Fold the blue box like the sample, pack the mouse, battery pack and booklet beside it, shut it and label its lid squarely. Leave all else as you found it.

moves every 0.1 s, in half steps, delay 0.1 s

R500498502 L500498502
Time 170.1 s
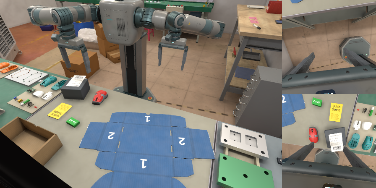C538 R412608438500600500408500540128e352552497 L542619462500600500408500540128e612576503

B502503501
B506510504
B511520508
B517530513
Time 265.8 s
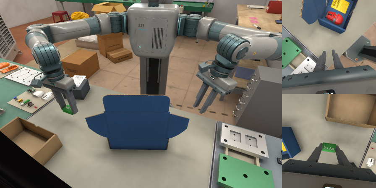C538 R421622375500600500407500536055e375563447 L558616367483598501451491587027e642565408

R636486479500476500500
R640494480500478500500
R642496480500478498500
R640496480500478500500
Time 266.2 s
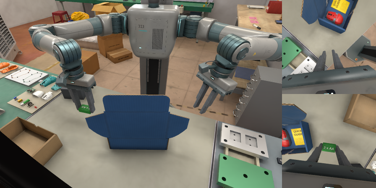C538 R443621372500600500403500524055e387561435 L558616367483598501451491587027e642566408

R642498480498478500500
R639500478498478500500
R633504473498480498500
R622506467500480498500
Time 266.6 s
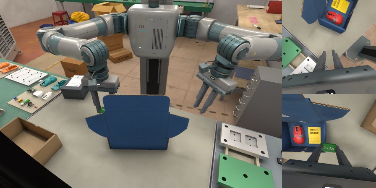C538 R464621368499600500401499513055e398561426 L558616367483598501451491587027e642566408

R615512462500482498500
R590512467498484500500
R555508480
hold
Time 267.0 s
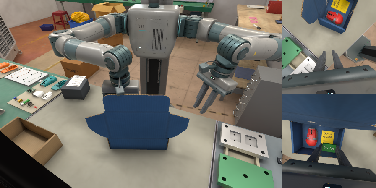C538 R482623362500600501400500503055e415562417 L558616367483598501451491587027e642566408

hold
hold
hold
R498536500
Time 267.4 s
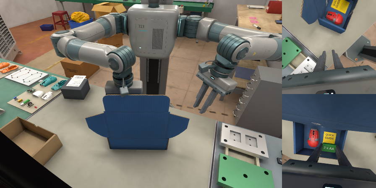C538 R483623362500600499400500502055e418562416 L558616367483598501451491587027e642566408

R498576498
R497610495500502500500e505558497
R497614495
R498588498
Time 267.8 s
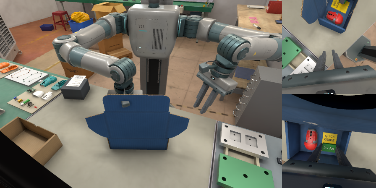C538 R483635361500600500400500502055e418568416 L558616367483598501451491587027e642566408

R498556500
R500524502
hold
hold
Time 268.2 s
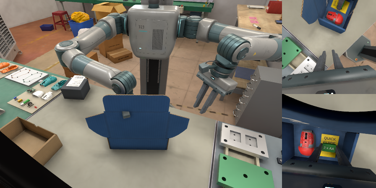C538 R483645360500600500400500502055e418574416 L558616367483598501451491587027e642566408

R498500502
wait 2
R497500504500500500510
R497500504500500500507
hold
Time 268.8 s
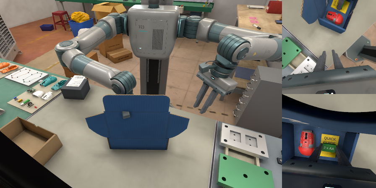C538 R483645360500600500400500502055e418574416 L558616367483598501451491587027e642566408

R500490502
R500452502
R500406502
R498370502
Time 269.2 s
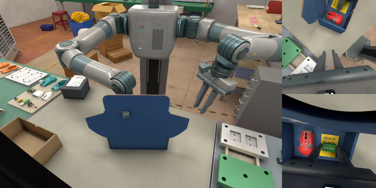C538 R483642360500600500400500502062e418571416 L558616367483598501451491587027e642566408

R493362503500502500460
R483390506502514498460
R471428508505528497460
R456466510507540495471
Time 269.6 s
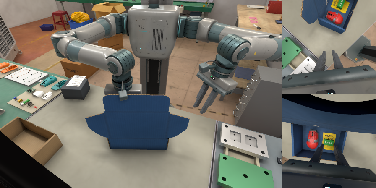C538 R482623360500600500400500504029e418561416 L558616367483598501451491587027e642566408

R448486511507544493500
R444494512507548493500
R445496514505548493500
R446496512505550493500
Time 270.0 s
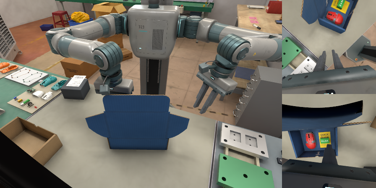C538 R474619362505600503405503531000e409560420 L558616367483598501451491587027e642566408

R446498512507548493500
R446498512507548493500
R444498512507548493500
R444498512507550493500
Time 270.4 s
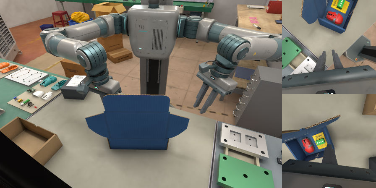C538 R465619364510599505417505556000e401562424 L558616367483598501451491587027e642566408

R446498510507550493500
R449496507507550493500
R450494499507548493500
R455492487507548493500
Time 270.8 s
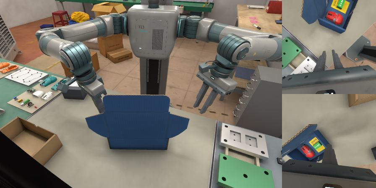C538 R456618365515599505437506577000e394563429 L558616367483598501451491587027e642566408

R459490476507548493500
R462488468505550493500
R463488464505550493500 L494498501498504500518
R463486462505550493500 L464502501495516505500
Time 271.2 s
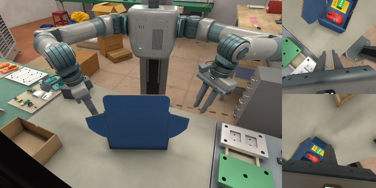C538 R450617361521598504461504592000e392563430 L558616367483598501451491587027e642566408

R465486461507548493500 L427506500492528511500
R468488459507548493500 L399510499489540517500
R470488455505546495500 L387512498487544518500
R474488442503536496500 L385514497487546518500
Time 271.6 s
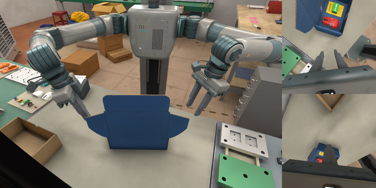C538 R445615355525597502485502599000e393563430 L549617367478598500463492592045e638568405

R481486424502524498500 L389514498487544518500e445522464
R488486413500512498500e591482443 L409524501488542516500
R495488410 L435536501488538516500
R504490420 L460544500490530515500
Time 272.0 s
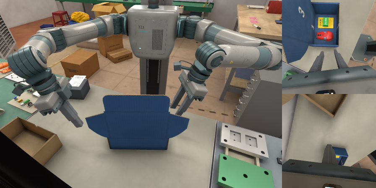C538 R441613341528596500502499600000e405560422 L530620366468595500491497600045e628572399

R522492434 L479544503495520509500
R545496456 L492538503
R569498482 L498534502
R574498503 L500532502
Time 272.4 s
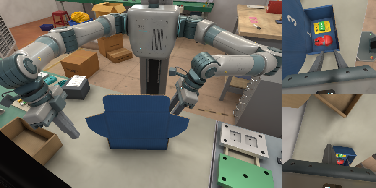C538 R445612330528596500502500600000e421558415 L526628366463593501503500600045e628577399

R555498510
hold
R508502503
hold
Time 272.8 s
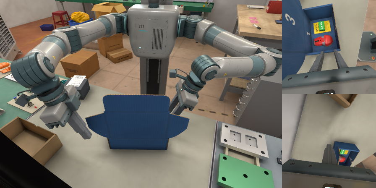C538 R453612331527596499502500600000e421558415 L526628366461592501503500600044e629578399

hold
R499498524498500500500
R499498548496500499500
R498498570494500499500
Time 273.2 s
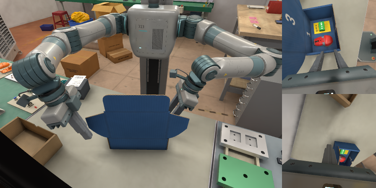C538 R453612332527596499502501600000e416559417 L526628366461592501503500600044e629578399

R503498579490502501500
R512498585484502500500
R530498583475504502500
R549498580465504503500
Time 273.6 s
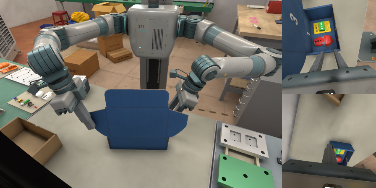C538 R454612343526596493503506600000e401560424 L526628366461592501503500600044e629578399

R569498567461504506500 L500520502501498496500
R584498549460504508500
R590496523464504511500
R591498499468504513500
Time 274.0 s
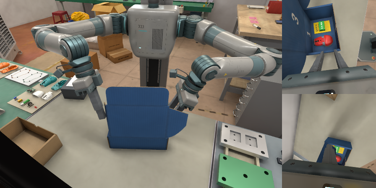C538 R465612355521593469506530595000e389560433 L526628366461592501503501600044e629578399

R584498476472504514500
R574500460478504511500
R556500450487502506500e560494460
R536500445e551494469 L502520502
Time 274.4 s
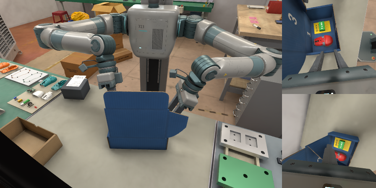C538 R478612351513588454505545589000e399558426 L526628366461592501503500600044e629578399

R521498453e538500477
R509498465498500500500e524502485
R505498479
hold
